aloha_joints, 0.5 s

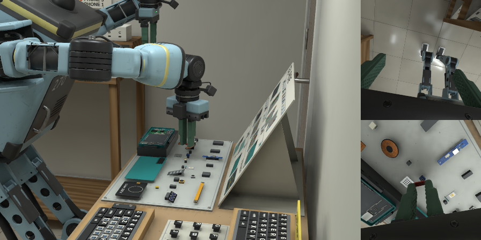R joints 126 37 -105 97 -85 79 -3, 532 -189 904, 1 0 -100, 88 -47 1, 15. L joints 140 57 -77 131 122 -105 80, 329 230 1105, 0 0 -100, 0 -100 0, 110. Torso joints 400. Base. Camera 757 -1616 1405, -16 94 -29, 98 17 1
[2.452, 0.991, -1.345, 2.285, 2.126, -1.831, 1.395, 1.00, 2.198, 0.647, -1.836, 1.690, -1.480, 1.383, -0.058, 0.14, 0.400, 0.000, 0.000, 0.000]

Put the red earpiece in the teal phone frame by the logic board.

[2.451, 0.991, -1.345, 2.285, 2.125, -1.831, 1.395, 1.00, 2.202, 0.458, -1.798, 1.872, -1.489, 1.375, -0.050, 0.09, 0.400, 0.000, 0.000, 0.000]
